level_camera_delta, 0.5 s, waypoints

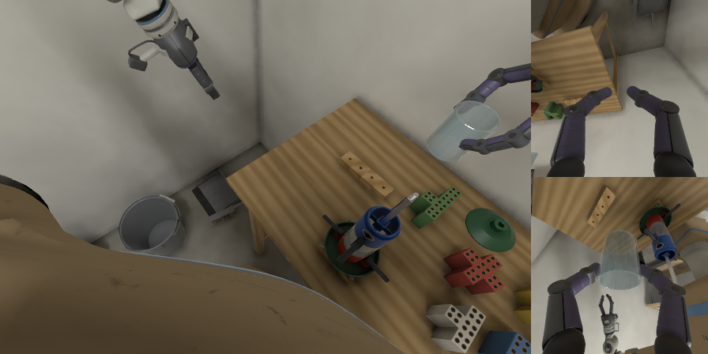R 296 275 246, -45 89 13, -24 2 -97, 52, tips 0 -35 146, 0 34 146. L -116 359 424, 30 94 16, -45 0 89, 21, tips 0 19 146, 0 -19 146. Base. Head 23 60. Camera 591, 0 87 50, 100 0 0

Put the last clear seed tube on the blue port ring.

R415438405499462500485t500519495i500473493 L500500500t500500500i500499500 B500500500
